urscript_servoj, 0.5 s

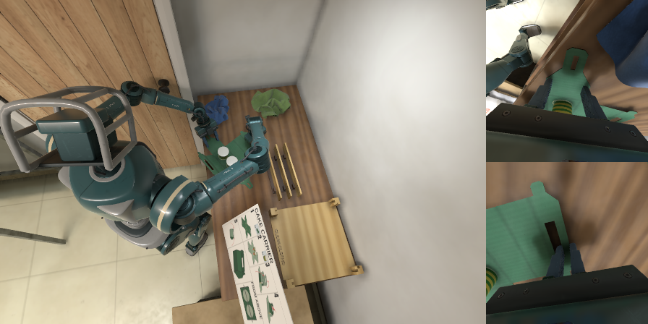R joints 85 25 -122 61 -83 54 -33, 585 -235 24, 11 -5 -99, 93 -34 12, 13. L joints 76 12 -110 67 -68 51 -68, 466 -30 17, -17 -40 -90, 93 -38 0, 56. Torso joints 427. Base. Camera -24 -460 1179, 37 18 -91, 51 -86 4
servoj([1.4813, 0.4433, -2.1315, 1.0605, -1.4555, 0.9502, -0.5737]) # right
rq_move(225) # right
servoj([1.3188, 0.2035, -1.9184, 1.1720, -1.1932, 0.8903, -1.1810]) # left
rq_move(126) # left
set_torso([0.427])
set_base([0.000, 0.000, 0.0000])

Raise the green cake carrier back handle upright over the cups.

servoj([1.6170, 0.6039, -2.1715, 1.6223, -2.1730, 0.9811, 0.1335]) # right
rq_move(255) # right
servoj([1.3138, 0.2003, -1.9209, 1.1640, -1.1927, 0.8933, -1.1820]) # left
set_base([0.000, 0.000, -0.0005])
